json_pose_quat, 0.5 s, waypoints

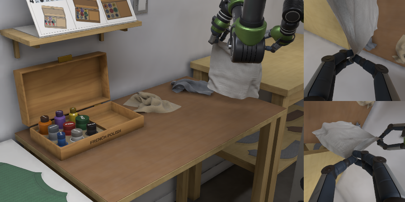R 331 -184 1115, 83 -3 -56, 48 55 68, 0, tips 0 -3 141, 12 4 144, -12 6 144. L 501 -110 1115, 50 -45 -74, 7 87 -48, 0, tips 0 3 140, 12 -6 144, -12 -7 144. Base. Camera -589 1169 1527, 71 -59 -39, -64 -77 1
{"right": {"position": [0.331, -0.184, 1.115], "rotation": [0.419, 0.424, 0.776, 0.209], "gripper": 0.000, "thumb": [0.000, -0.003, 0.141], "index": [0.012, 0.004, 0.144], "middle": [-0.012, 0.006, 0.144]}, "left": {"position": [0.501, -0.110, 1.115], "rotation": [0.257, -0.032, 0.933, -0.250], "gripper": 0.000, "thumb": [0.000, 0.003, 0.140], "index": [0.012, -0.006, 0.144], "middle": [-0.012, -0.007, 0.144]}, "base": [0.000, 0.000, 0.000]}

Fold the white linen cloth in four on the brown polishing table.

{"right": {"position": [0.314, -0.201, 1.105], "rotation": [0.422, 0.467, 0.756, 0.178], "gripper": 0.001, "thumb": [0.000, 0.015, 0.129], "index": [0.012, -0.011, 0.135], "middle": [-0.012, -0.011, 0.135]}, "left": {"position": [0.504, -0.185, 1.105], "rotation": [0.173, 0.120, 0.962, -0.174], "thumb": [0.000, -0.013, 0.130], "index": [0.012, 0.009, 0.136], "middle": [-0.012, 0.009, 0.136]}}
